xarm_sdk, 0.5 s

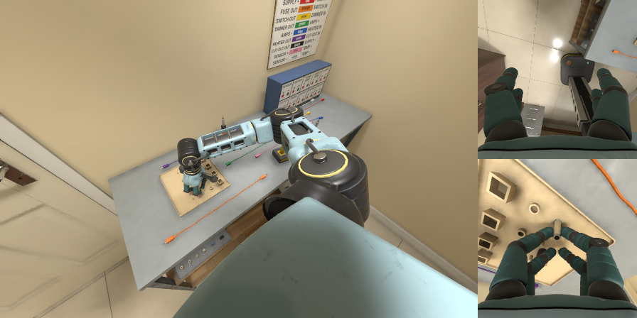R 442 -216 44, 9 4 -100, -37 93 0, 8, tips 19 -12 131, 19 12 131, -19 9 130, -19 -10 130. L 391 270 327, 0 0 -100, 0 -100 0, 112, tips 19 66 131, 19 -66 131, -19 -66 131, -19 66 131. Base. Head -52 50. Camera 101 -60 618, 40 -51 -76, -78 -62 0
right.set_servo_cartesian([441.7, -215.6, 44.3, 179.8, 5.5, -158.5])
right.set_gripper_position(61)
right.move_thumb(18.7, -12.3, 131.0)
right.move_index(18.6, 12.0, 131.0)
right.move_middle(-18.6, 9.5, 130.2)
right.move_ring(-18.6, -9.6, 130.1)
left.set_servo_cartesian([390.7, 269.6, 327.3, 179.9, 0.1, 0.0])
left.set_gripper_position(850)
left.move_thumb(18.6, 66.1, 131.0)
left.move_index(18.6, -66.1, 131.0)
left.move_middle(-18.6, -66.1, 131.0)
left.move_ring(-18.6, 66.1, 131.0)
base.move(0.0, 0.0, 0.0)
head.move(-51.6, 49.5)

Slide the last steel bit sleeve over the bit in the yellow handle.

right.set_servo_cartesian([433.0, -237.1, 100.3, 179.8, 5.6, -158.5])
right.set_gripper_position(0)
right.move_thumb(18.7, -5.5, 127.2)
right.move_index(18.6, -1.7, 125.6)
right.move_middle(-18.6, -1.5, 126.0)
right.move_ring(-18.6, 0.4, 125.1)
left.set_servo_cartesian([390.8, 269.6, 327.2, 180.0, 0.2, 0.0])
base.move(0.0, -0.1, 0.0)
head.move(-51.5, 49.5)
